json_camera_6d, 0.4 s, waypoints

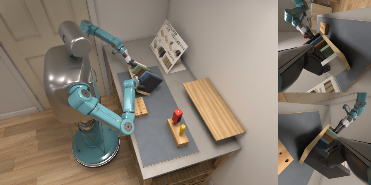R 27 -54 1446, 63 34 70, -26 -75 61, 10, tips 15 35 124, 21 60 126, 4 61 125. L -37 -237 1592, 64 33 70, -28 -75 61, 10, tips 15 -35 124, 21 -61 125, 3 -61 125. Base. Camera 1219, 0 -63 -78
{"right": {"position": [0.027, -0.054, 1.446], "rotation": [-0.727, 0.568, 0.386, -0.265, -0.750, 0.606], "gripper": 0.010, "thumb": [0.015, 0.035, 0.124], "index": [0.021, 0.060, 0.126], "middle": [0.004, 0.061, 0.125]}, "left": {"position": [-0.037, -0.237, 1.592], "rotation": [-0.717, 0.580, 0.388, -0.276, -0.747, 0.605], "gripper": 0.010, "thumb": [0.015, -0.035, 0.124], "index": [0.021, -0.061, 0.125], "middle": [0.003, -0.061, 0.125]}, "base": [0.000, 0.000, 0.000]}

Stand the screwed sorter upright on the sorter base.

{"right": {"position": [-0.003, -0.037, 1.452], "rotation": [-0.551, 0.635, 0.542, -0.268, -0.749, 0.606], "gripper": 0.000, "thumb": [0.017, 0.053, 0.117], "index": [0.020, 0.045, 0.120], "middle": [0.004, 0.054, 0.122]}, "left": {"position": [-0.067, -0.216, 1.601], "rotation": [-0.546, 0.641, 0.539, -0.276, -0.745, 0.607], "gripper": 0.000, "thumb": [0.018, -0.054, 0.117], "index": [0.020, -0.049, 0.121], "middle": [0.004, -0.053, 0.122]}, "base": [-0.001, 0.000, 0.000]}
